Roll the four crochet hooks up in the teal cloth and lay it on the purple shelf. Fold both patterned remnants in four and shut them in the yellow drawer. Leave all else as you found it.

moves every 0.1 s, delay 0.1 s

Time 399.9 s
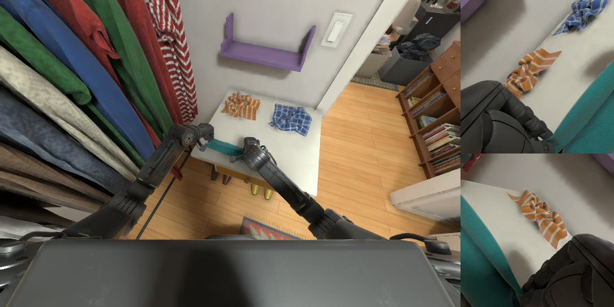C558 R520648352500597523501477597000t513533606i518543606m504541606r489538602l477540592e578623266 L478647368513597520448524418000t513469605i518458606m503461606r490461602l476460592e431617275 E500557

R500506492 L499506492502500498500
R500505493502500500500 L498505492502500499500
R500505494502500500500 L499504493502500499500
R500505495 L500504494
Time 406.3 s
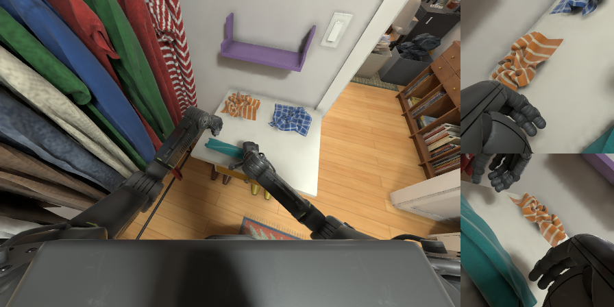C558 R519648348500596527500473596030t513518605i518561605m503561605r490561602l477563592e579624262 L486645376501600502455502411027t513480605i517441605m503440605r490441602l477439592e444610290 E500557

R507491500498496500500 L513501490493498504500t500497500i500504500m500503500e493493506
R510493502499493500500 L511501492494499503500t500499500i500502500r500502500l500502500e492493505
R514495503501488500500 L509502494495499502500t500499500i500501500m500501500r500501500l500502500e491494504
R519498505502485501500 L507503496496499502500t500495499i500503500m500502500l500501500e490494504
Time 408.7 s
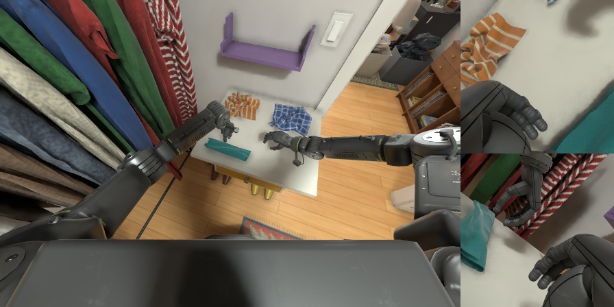C558 R547646360462588528429453553030t513518605i518561605m503561605r490561602l477563592e613567295 L498647368489597477460475412020t513477604i518444605m503444605r490444602l477442592e446598302 E500557

R502501500500499500500
hold
hold
hold
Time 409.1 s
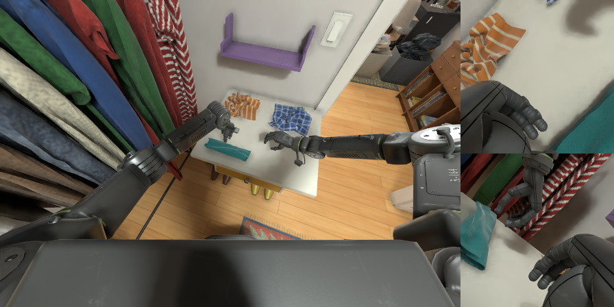C558 R547647359462588527428453551030t513518605i518561605m503561605r490561602l477563592e613566295 L498647368489597477460475412020t513477604i518444605m503444605r490444602l477442592e446598302 E500557

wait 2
R501501501
R501500502
hold
R502501501
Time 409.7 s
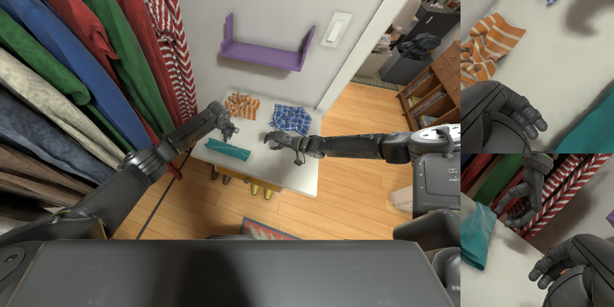C558 R547647360462588527428453551030t513518605i518561605m503561605r490561602l477563592e612566295 L498647368489597477460475412020t513477604i518444605m503444605r490444602l477442592e446598302 E500557

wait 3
L502502499t500504500i500496500m500496500r500496500l500496500
L502503498499499500500t500505500i500495500m500495500r500495500l500495500e487498500
L504504496i500496500e487497501
L504504495499499501500e487496501
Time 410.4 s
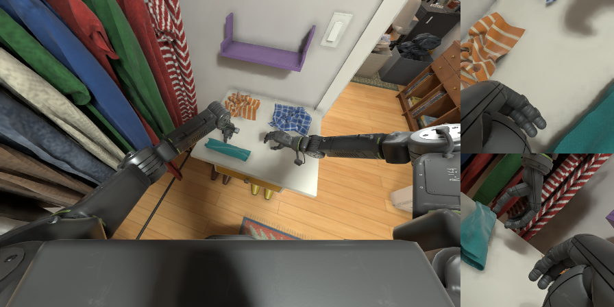C558 R547647360462588527428453552030t513518605i518561605m503561605r490561602l477563592e612566296 L498647367489597477460474412028t513481604i518440605m503440605r490440602l477438592e446597302 E500557

L506505495499499501500e489497501
L506505495498498501500e489496501
L506506495e489498500
L505505495e489498500
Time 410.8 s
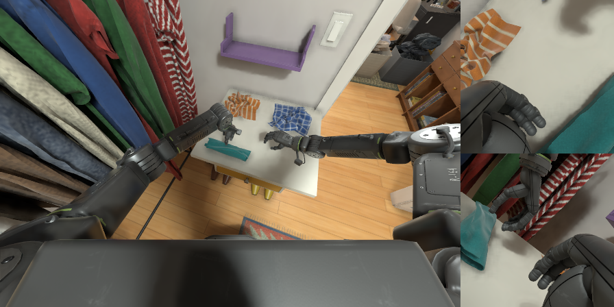C558 R547647360462588527428453551030t513518605i518561605m503561605r490561602l477563592e612566295 L500649366489596475462473412030t513482604i518439605m503439605r490439602l477437592e446596303 E500557

L504506495499499500500
L503505495
L502506495
L501506496
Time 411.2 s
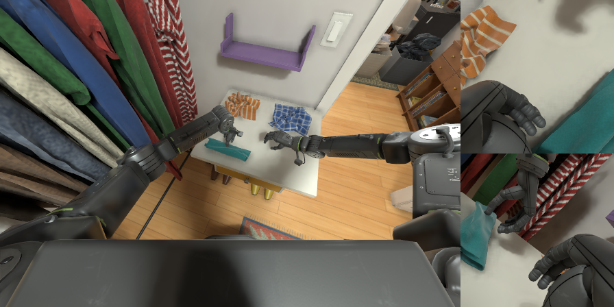C558 R547647360462588527428453551030t513518605i518561605m503561605r490561602l477563592e612566295 L501651364489596474463472412030t513482604i518439605m503439605r490439602l477437592e446595303 E500557

L500506496
hold
L501503498
hold
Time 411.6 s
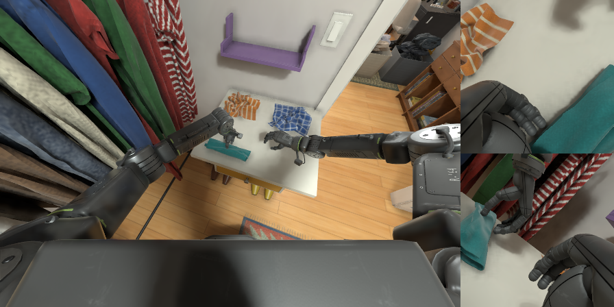C558 R547647360462588527428453551030t513518605i518561605m503561605r490561602l477563592e612566295 L500652363489596474463472412030t513482604i518439605m503439605r490439602l477437592e446596303 E500557

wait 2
L501501499499500501500t500495500i500505500m500505500r500505500l500505500
L502501498498500501500
L502500497497500502500i500506500m500505500r500505500l500505500
L502500496497500502500t500496500i500506500m500505500r500505500l500505500e489495503
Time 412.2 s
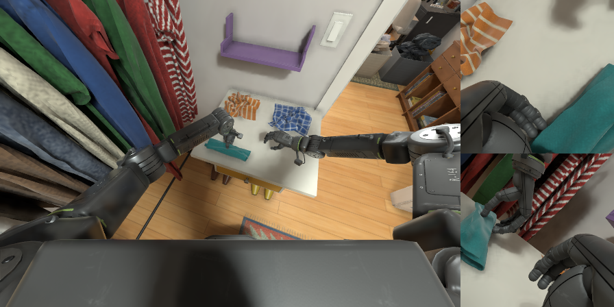C558 R547647360462588527428453551030t513518605i518561605m503561605r490561602l477563592e612566295 L500652363489596473463470412023t513479604i518443606m503443605r490442602l477441592e446596303 E500557

L500499496499500501500i500506500m500505500r500505500l500505500e483494502
L499498495502500499500t500497500i500506500m500505500r500505500l500505500e476496499
L499497495504500498500t500496500i500506500m500505500r500505500l500506500e474500495
L500498494505500497500t500496500i500506500m500505500r500505500l500506500e474503493
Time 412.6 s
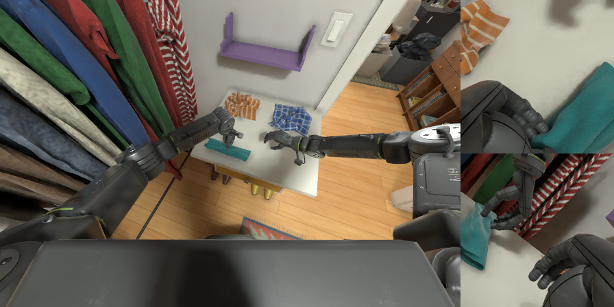C558 R547647360462588527428453552030t513518605i518561605m503561605r490561602l477563592e612566295 L500652362488595471463469412013t513475604i518450606m503448605r490448602l477447592e445594304 E500557

L500498495506500497500t500496500i500507500m500505500r500505500l500506500
L500498495506500497500t500496500i500507499m500505500r500505500l501506500
L500498496505500498500t500496500i500507498m500506500r500505500l501506500
Lt500495500m500506500r500506500l500506500
